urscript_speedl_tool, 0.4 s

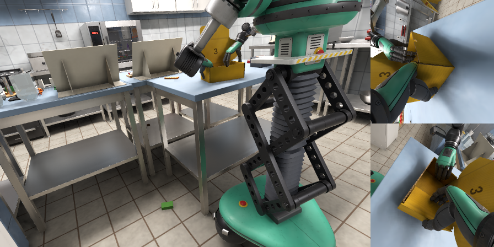R 291 185 1268, 6 100 3, -96 7 -26, 58, tips 15 8 125, 21 80 125, 4 82 126, -12 80 122, -27 82 111. L 106 231 1213, -9 87 49, -98 1 -21, 3, tips 14 -35 123, 21 -54 125, 5 -53 125, -12 -54 120, -27 -61 109. Base. Camera 1117, -4 40 91, 100 9 0

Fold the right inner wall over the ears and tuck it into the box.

speedl(in_tool([0.001, -0.009, 0.030, 0.01, 0.00, 0.00]), a=5) # right
rq_move(126) # right
set_thumb([0.000, 0.018, -0.002]) # right
set_index([0.000, -0.006, -0.002]) # right
set_middle([0.000, 0.001, 0.000]) # right
set_ring([0.000, -0.008, 0.000]) # right
set_little([-0.001, 0.012, -0.001]) # right
speedl(in_tool([0.000, 0.000, 0.000, 0.00, 0.00, 0.00]), a=5) # left
rq_move(255) # left
set_thumb([0.000, 0.000, 0.000]) # left
set_index([0.000, 0.000, 0.000]) # left
set_middle([0.000, 0.000, 0.000]) # left
set_ring([0.000, 0.000, 0.000]) # left
set_little([0.000, 0.000, 0.000]) # left
set_base([0.000, 0.000, 0.000])
